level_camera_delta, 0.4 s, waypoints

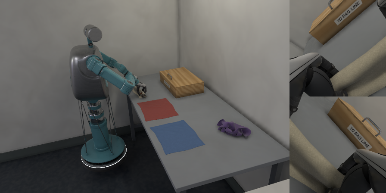R -103 949 1977, -1 100 0, 91 1 42, 14, tips 16 21 124, 21 52 126, 5 49 125. L -182 935 2148, -1 100 -1, -91 -2 -42, 18, tips 12 -26 123, 21 -58 125, 4 -59 126. Base. Camera 963, -4 44 90, 100 8 0

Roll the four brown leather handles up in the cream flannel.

R500499500500500500486t500516497i498486494m500496498 L499512502501500499485t503493499i500504499m500502499 B500500500
